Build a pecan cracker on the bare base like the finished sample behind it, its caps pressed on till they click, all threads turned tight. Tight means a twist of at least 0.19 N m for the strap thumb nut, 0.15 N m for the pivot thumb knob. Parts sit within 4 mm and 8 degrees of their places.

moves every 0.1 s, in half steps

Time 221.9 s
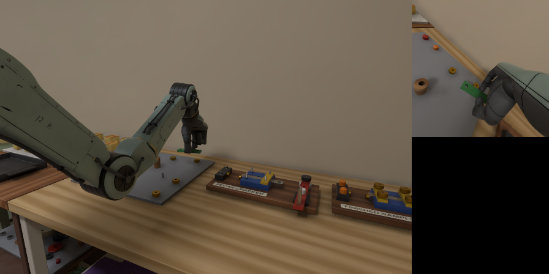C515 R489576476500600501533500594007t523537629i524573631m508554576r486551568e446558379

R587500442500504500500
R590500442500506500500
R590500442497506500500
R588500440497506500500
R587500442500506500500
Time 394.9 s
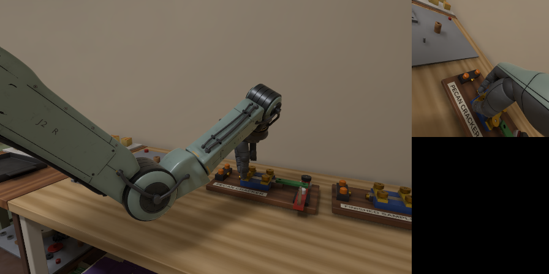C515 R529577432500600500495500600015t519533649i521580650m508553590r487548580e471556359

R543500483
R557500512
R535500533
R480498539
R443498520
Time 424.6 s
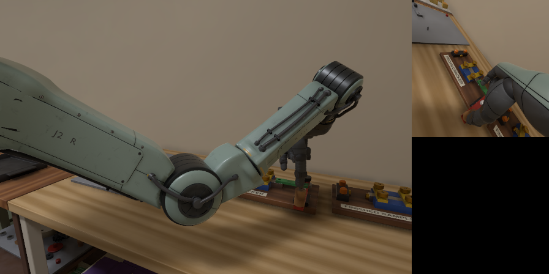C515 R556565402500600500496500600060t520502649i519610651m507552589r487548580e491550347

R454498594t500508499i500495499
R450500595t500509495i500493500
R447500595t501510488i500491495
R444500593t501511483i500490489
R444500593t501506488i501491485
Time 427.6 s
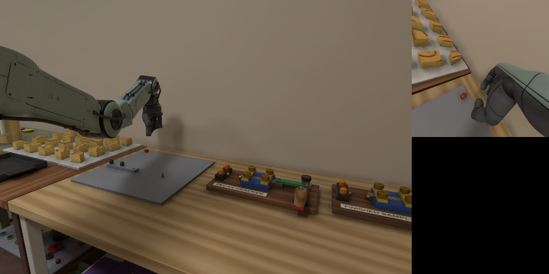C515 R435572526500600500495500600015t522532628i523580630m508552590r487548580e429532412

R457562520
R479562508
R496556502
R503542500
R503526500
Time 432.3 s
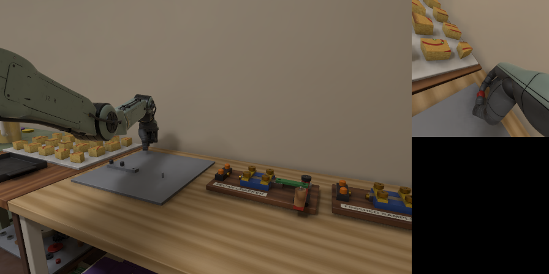C515 R431589528500600500496500600006t522538628i524572631m508554576r486551567e425534412

Re501476501
Re500474500
hold
hold
hold
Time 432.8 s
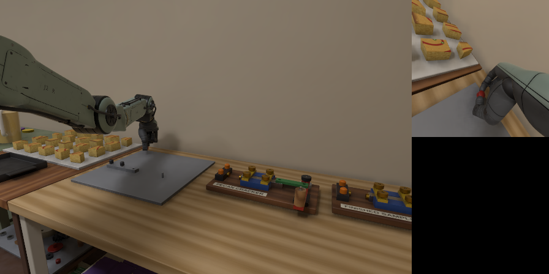C515 R431589527500600500496500600006t522538628i524572631m508554576r486551567e426530412

hold
hold
R505486494
R511472488
R523460478
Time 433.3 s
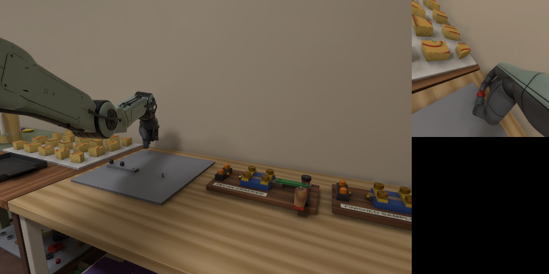C515 R433585526500600501496499600006t522538628i524572631m508554576r486551567e426532411

R534452466
R544448453
R555442444
R561446437
R567456431
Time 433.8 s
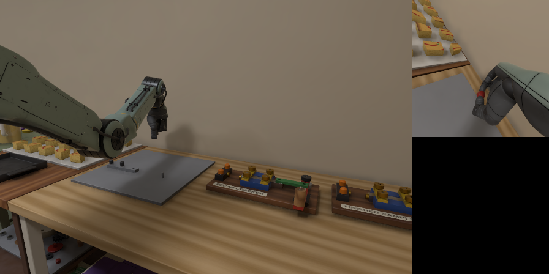C515 R447570511500600501496499600006t522538628i524572630m508554576r486551567e432543403

R572472428
R575488425
R575498425
R574500424t502506498r500501500
R575500422
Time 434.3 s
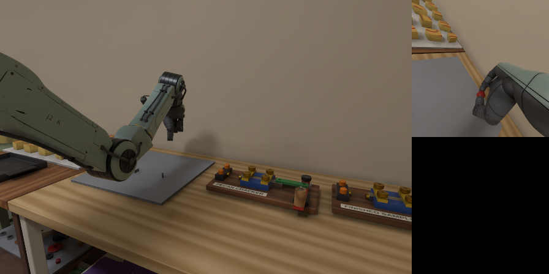C515 R467568490500600501496499600006t523538628i524572630m508554576r486552567e442553392

R577500424
R575500425
R575500425
R577502424
R577500424
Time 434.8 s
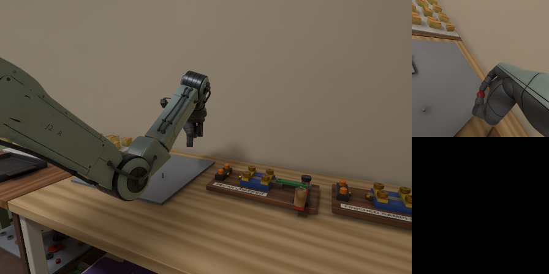C515 R487568469500600501496499600006t523538628i524572630m508554576r486552567e452559381

R575502425
R575500425
R574500424
R574500424
R574500424
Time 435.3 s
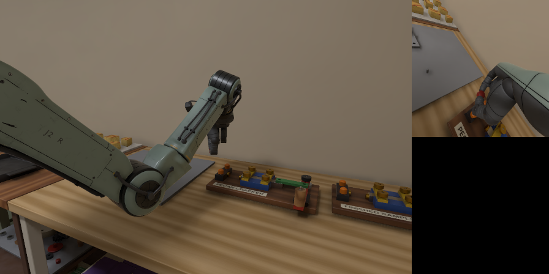C515 R506568450500600501496499600006t523538628i524572630m508554576r486552567e463561370

R574500427
R572500425
R574500424
R572500425
R574500427
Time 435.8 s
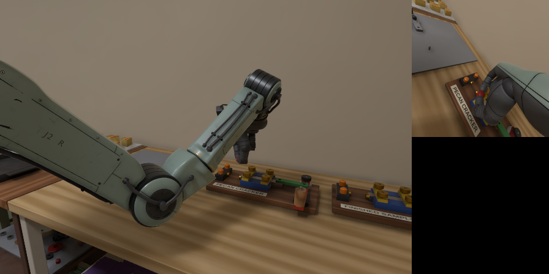C515 R528568427500600501496499600006t523538628i524572630m508554576r486552567e473559359

R575500425
R572500425
R572498425
R572498425
R572500425499500499500
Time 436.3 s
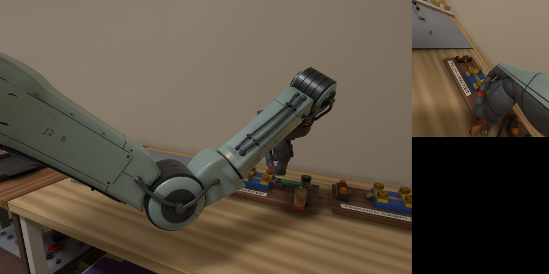C515 R548568405500600501495499600006t523538628i524572630m508554576r486552567e484554349

R568500430
R556500443
R540502460
R523504478
R508508491
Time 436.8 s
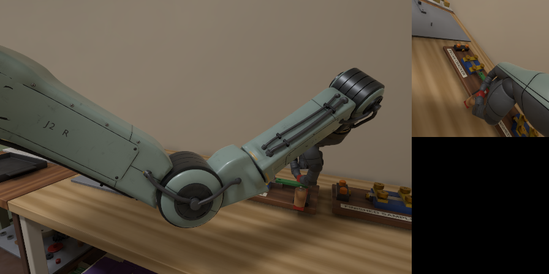C515 R560569393500600500495500600006t523538628i524572630m508554576r486552567e491548342

R501510499
R500508500
R500506500
hold
hold
hold
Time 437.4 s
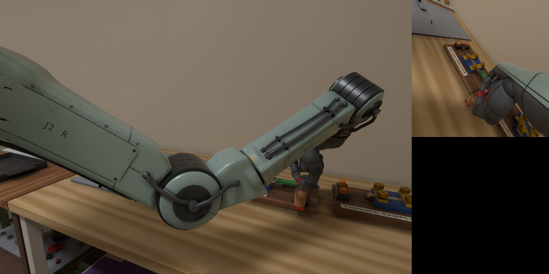C515 R560570393500600500495500600006t523538628i524572630m508554576r486552567e491548342

R500504500
R500508500500500503500i501493496
R500512500
R501512501
R500510500
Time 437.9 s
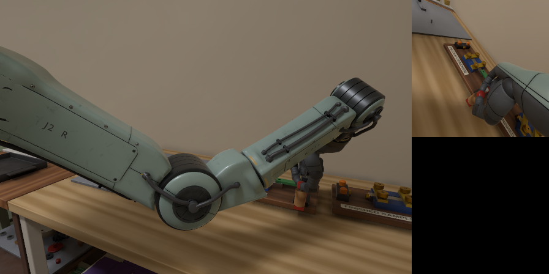C515 R560573393499600500495500600006t523538628i524572630m508554576r486552567e491549342

R500508500
hold
hold
hold
Rt500503499i501497498
Rt499500500i500499500
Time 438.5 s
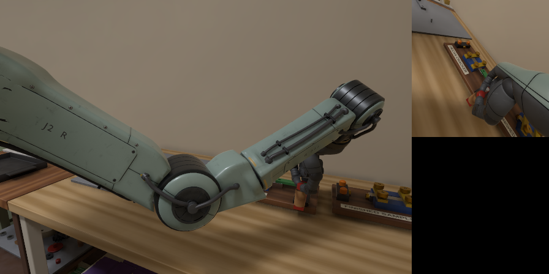C515 R560574393499600500495500600006t523538628i524572630m508554576r486552567e491549342

Rt500499500i500501500
hold
Rt501499500i500501500
Rt500498500i500501500
Rt500496500i499503500
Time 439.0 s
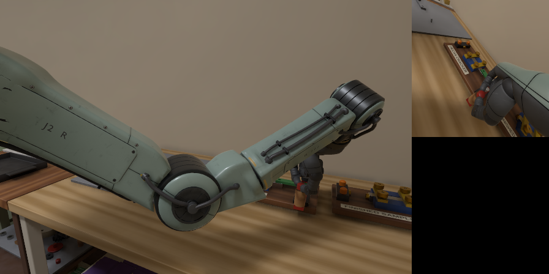C515 R560574393499600500495500600010t523535628i524574630m508554576r486552567e491549342

Ri499503500
Rt500499500i500503500m500499504r500498504
Ri500502500m500500507r500498506
Rt499501500m500500507r500499506
Rm500500507r500499507
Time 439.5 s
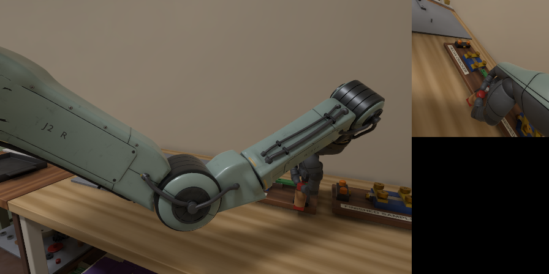C515 R560574393499600500495500600013t523534628i523578630m508554583r487550573e491549342

Rm500499506r500499506
Rm500499505r500499505
hold
R500494500
R500488500
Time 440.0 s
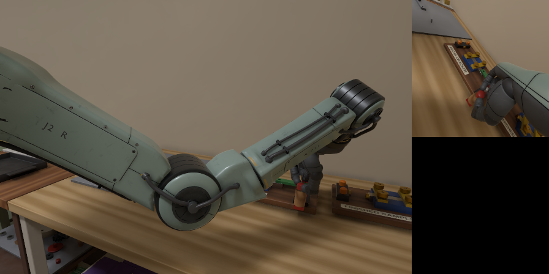C515 R560573393499600500495500600013t522534628i523578630m508553589r487549580e491549342

R500482500
R500478500
R500478500
R500484500
R499490501
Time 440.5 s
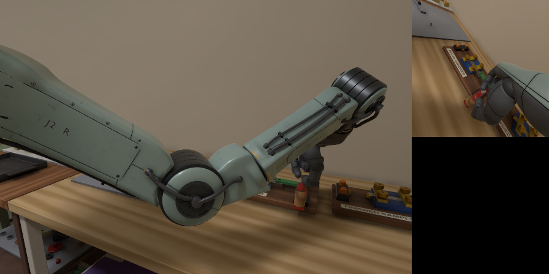C515 R560568393499600500495500600013t522534628i523578630m508553589r487549580e492547342

hold
R500500500
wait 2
Rt500499502i499502503m500500501
Rt500492510i499511512m499501513
Rt501476519i500526519m498512537
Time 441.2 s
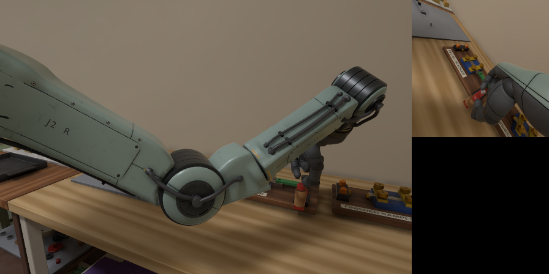C515 R560568393499600500495500600022t522528636i522587640m507552599r487549580e492547342

Rt499465517i504538514m498545554
Rt500469508i507529505m501570542
Rt497477500i507514500
Ri504506499m502526502
Ri502504499m501509500
